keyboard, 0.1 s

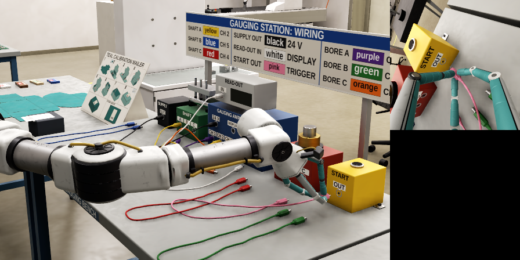R 308 545 1276, 59 70 40, -58 72 -39, 7, tips 0 -7 198, 10 6 199, -11 5 199. Base. Camera 1447, 0 28 96, 100 1 0

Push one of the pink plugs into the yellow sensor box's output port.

> x7 thumb 0 -1 0 middle 1 1 0
